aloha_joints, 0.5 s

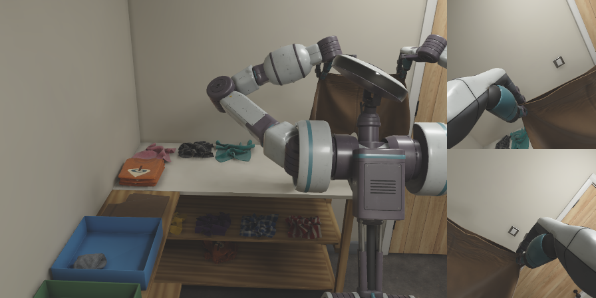R joints 145 69 -82 126 64 -76 58, 664 -273 1385, 47 0 -88, 88 2 47, 0, tips 21 49 154, 29 68 155, 5 63 154. L joints 128 40 -62 126 52 -103 72, 657 69 1379, 46 0 -89, -89 -1 -46, 0, tips 22 -46 154, 31 -63 155, 4 -58 154. Torso joints 446. Base. Camera -1166 392 1815, 91 6 -41, 6 -100 0
[2.231, 0.690, -1.082, 2.192, 0.904, -1.806, 1.255, 0.00, 0.022, -0.046, 0.154, 0.031, -0.063, 0.155, 0.004, -0.058, 0.154, 2.530, 1.200, -1.423, 2.194, 1.122, -1.334, 1.016, 0.00, 0.021, 0.049, 0.154, 0.029, 0.068, 0.155, 0.005, 0.063, 0.154, 0.446, 0.000, 0.000, 0.000]

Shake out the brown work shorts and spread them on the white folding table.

[2.345, 0.832, -1.118, 2.279, 1.167, -1.797, 1.308, 0.00, 0.026, -0.081, 0.138, 0.028, -0.039, 0.144, 0.007, -0.051, 0.149, 2.589, 1.141, -1.391, 2.266, 1.287, -1.501, 1.105, 0.00, 0.025, 0.086, 0.138, 0.029, 0.044, 0.145, 0.007, 0.051, 0.148, 0.446, 0.000, 0.000, 0.000]
